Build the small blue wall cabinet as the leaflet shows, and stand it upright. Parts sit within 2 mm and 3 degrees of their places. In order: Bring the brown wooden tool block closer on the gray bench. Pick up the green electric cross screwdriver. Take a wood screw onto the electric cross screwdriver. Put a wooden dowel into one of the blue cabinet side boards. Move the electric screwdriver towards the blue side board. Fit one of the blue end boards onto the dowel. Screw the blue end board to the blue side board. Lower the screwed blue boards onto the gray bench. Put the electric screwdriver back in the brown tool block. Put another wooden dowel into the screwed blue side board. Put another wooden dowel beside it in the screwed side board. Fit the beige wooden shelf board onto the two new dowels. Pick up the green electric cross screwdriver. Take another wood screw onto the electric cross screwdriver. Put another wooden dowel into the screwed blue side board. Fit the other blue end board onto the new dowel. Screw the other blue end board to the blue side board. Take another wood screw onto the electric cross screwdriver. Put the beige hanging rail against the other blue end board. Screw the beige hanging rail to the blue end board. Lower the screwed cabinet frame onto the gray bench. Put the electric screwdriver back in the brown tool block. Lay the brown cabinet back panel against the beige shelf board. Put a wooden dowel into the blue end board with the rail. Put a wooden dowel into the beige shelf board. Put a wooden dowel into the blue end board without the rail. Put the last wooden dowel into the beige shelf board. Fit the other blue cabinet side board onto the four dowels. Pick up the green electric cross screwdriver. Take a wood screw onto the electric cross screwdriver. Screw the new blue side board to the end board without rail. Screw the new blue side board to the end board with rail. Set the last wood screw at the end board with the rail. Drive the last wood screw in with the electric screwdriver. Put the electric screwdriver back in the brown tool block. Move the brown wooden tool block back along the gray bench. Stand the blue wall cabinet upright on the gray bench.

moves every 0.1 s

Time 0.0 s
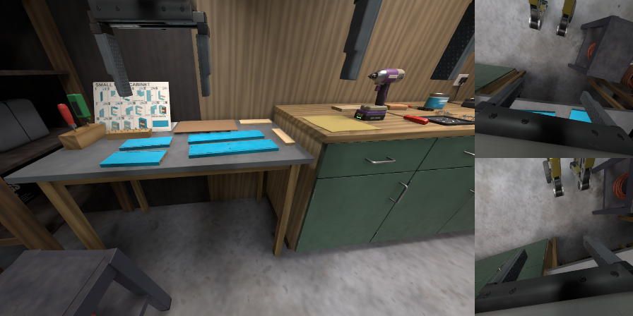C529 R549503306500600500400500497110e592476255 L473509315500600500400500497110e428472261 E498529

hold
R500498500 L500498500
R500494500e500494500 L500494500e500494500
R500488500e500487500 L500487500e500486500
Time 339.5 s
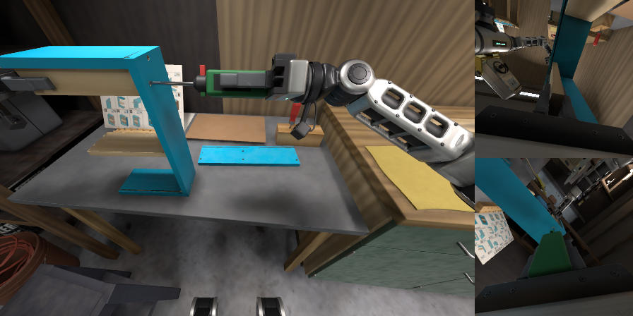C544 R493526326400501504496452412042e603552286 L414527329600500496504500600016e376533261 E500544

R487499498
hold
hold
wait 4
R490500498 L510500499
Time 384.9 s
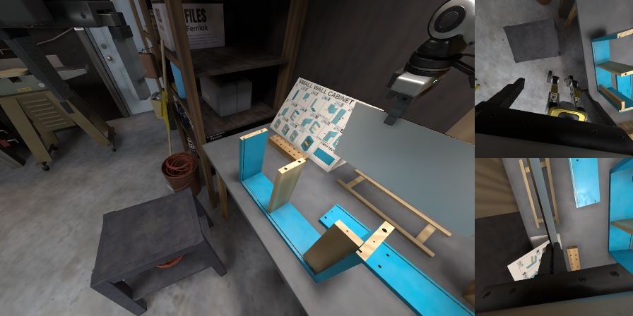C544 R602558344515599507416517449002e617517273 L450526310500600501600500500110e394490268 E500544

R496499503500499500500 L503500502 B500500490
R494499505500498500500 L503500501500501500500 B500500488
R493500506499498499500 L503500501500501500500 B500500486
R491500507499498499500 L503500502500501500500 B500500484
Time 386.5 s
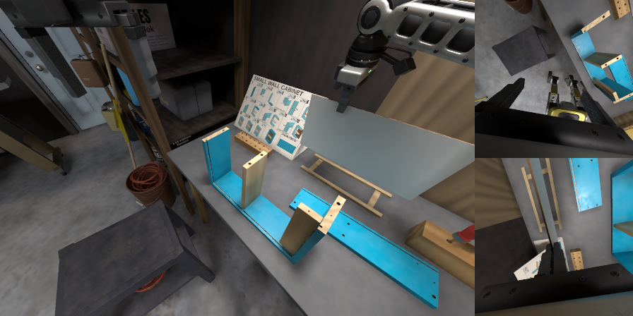C544 R576558362513599510428517433002e599514291 L453526312500600500600500496110e396489270 E500544

R478499511500496499500 B500500480
R479499510500496499500 L498500499 B500500481
R480499509500496499500 L498500499 B500500483
R482499508499496500500 L497500498 B500500485
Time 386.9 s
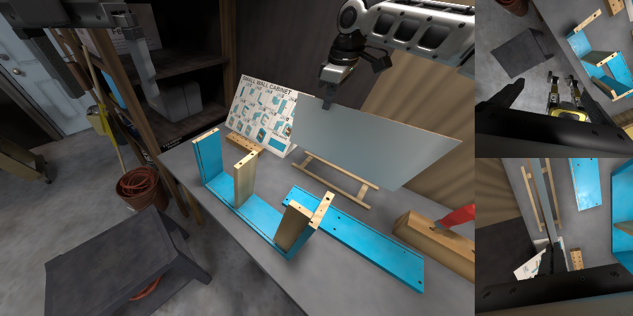C544 R567558366513599512432517429002e592514295 L452526311500600500600500497110e396489270 E500544

R483499507499496500500 L497500498500499500500 B500500488
R485499506500497499500 L497500498 B500500490
R486499506500498499500 L497500498500499500500 B500500492
R489499504500498499500 L497500498500499500500 B500500494
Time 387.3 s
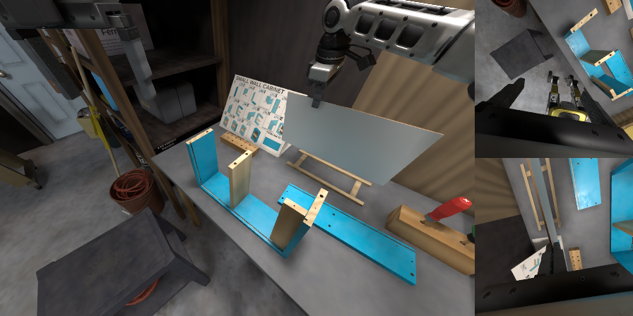C544 R561558369512599512435517426002e586514299 L451526311500600500600500498110e395490269 E500544

R492500503 L496500498500499500500
R493500502500499500500 L496500498500499500500
R494499502500499500500 L496499498
R497499501 L498500499500499500500
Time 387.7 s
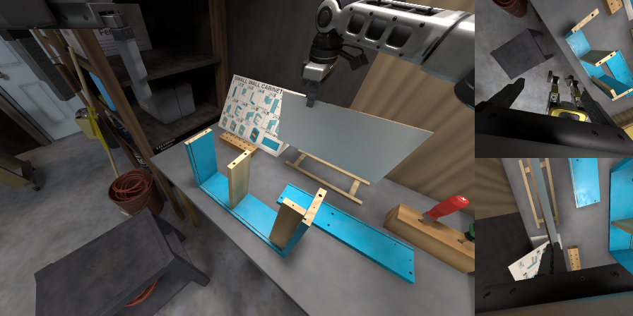C544 R557558370511599512436517425002e583514300 L450526310500600501600500499110e394490268 E500544

L499500499
R500500500499500499500
hold
L500500500
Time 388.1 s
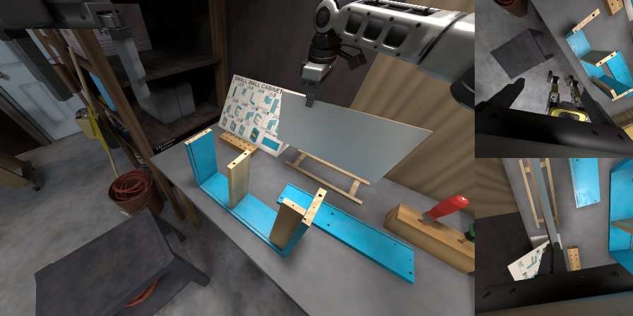C544 R557558370512599512437517424002e582514300 L449526310500600501600500500110e393490268 E500544

R500499499
hold
hold
hold
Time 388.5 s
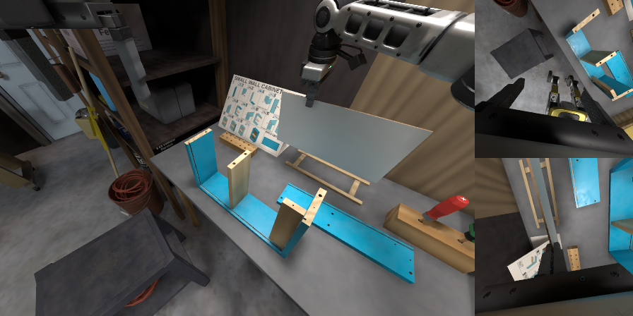C544 R557558370512599512437517424002e583514300 L449526310500600501600500500110e393490268 E500544

Re498491498
Re497485497
Re496484496
R499499500e495486496
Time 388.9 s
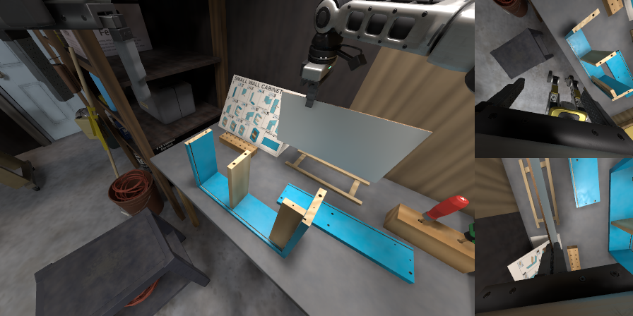C544 R557558370512599512437517424002e582510299 L449526310500600501600500500110e393490268 E500544

Re493486497
Re493486497
hold
hold
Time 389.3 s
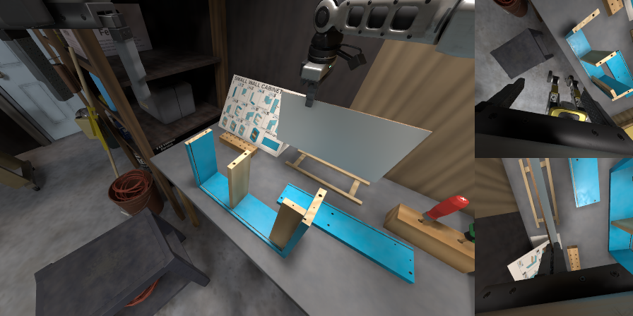C544 R557558371512599512437517424002e580505298 L449526310500600501600500500110e393490268 E500544

hold
R497491497 L497501505501507498500
R492481494 L494502511502514495500
R485468490499500500500 L490503518504523492500
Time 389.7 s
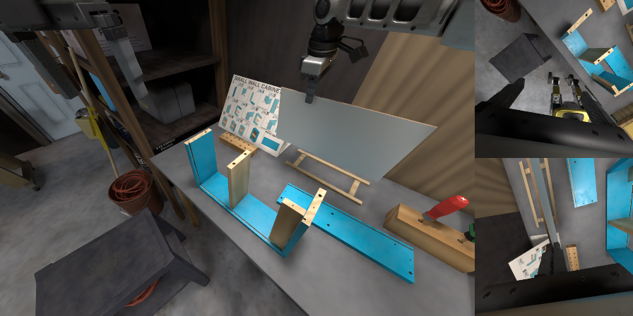C544 R554553369512599512437516424002e579503298 L448527313505600502599496486110e392492268 E500544

R480461487 L487504524506529490491
R477458485499500500500e487479493 L484505528508532490500
R476459484e486479493 L483505530509532491482
R475461484499500501500e484481493 L483505531510532491500
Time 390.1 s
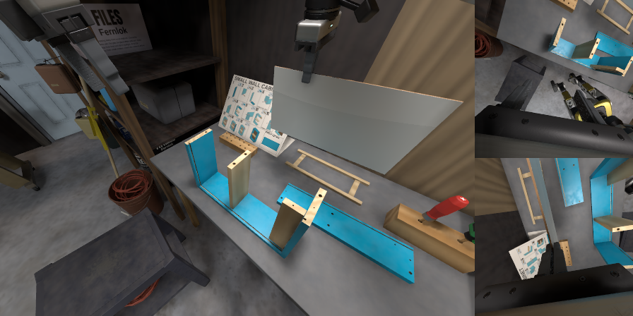C544 R545536362511599510436515424002e575495295 L441529325522597507580486442083e387501269 E500544

R472464483 L483505532512532491482
R468467482499500501500 L482505532513531491500
R465470481498500501500 L482504531515530492482
R462476480 L483504531516530493500
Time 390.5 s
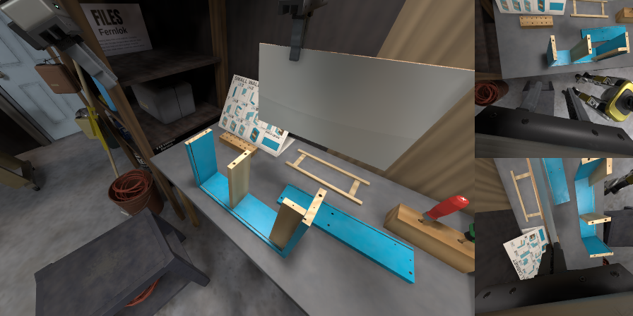C544 R531522355508599508436512424002e566489293 L434531338538592512544493411047e385508271 E500544

R460483479498499501500e478489495 L483504530517530493487e502510507
R458489478498499501500e479491495 L485505528518529493500e503509507
R456493478498500501500e476495496 L490506524518528493500
R455497478498500501500e476497497 L506513516512529492500
